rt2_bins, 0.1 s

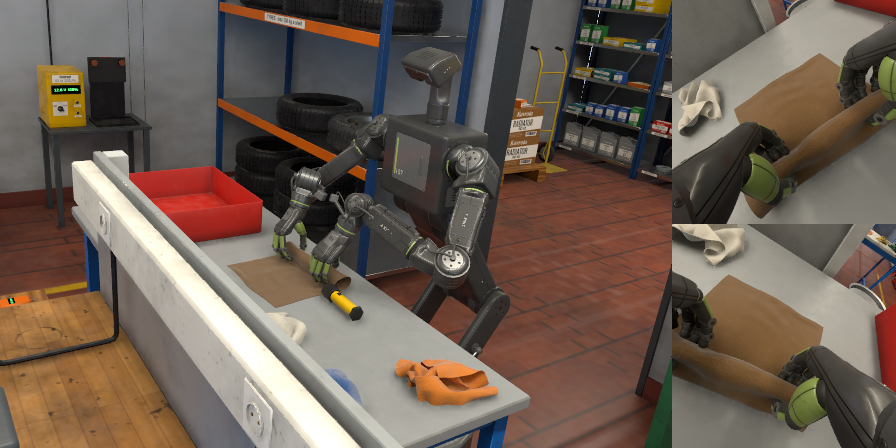R 434 -76 877, -24 17 -96, 97 0 -24, 28, tips 15 27 123, 21 69 125, 4 72 125, -12 74 122, -28 69 110. L 416 73 880, -24 -18 -95, -97 1 25, 31, tips 16 -27 123, 21 -72 125, 4 -75 125, -12 -73 121, -28 -71 110. Base. Camera 1341 1493 1670, -52 -78 -36, -85 53 8

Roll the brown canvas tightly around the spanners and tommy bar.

0 129 128 129 130 137 128 210 128 130 128 128 127 128 128 126 128 128 128 128 128 128 128 129 128 129 127 137 127 248 128 127 127 128 129 127 129 129 127 128 129 128 128 128 128 128 128 128
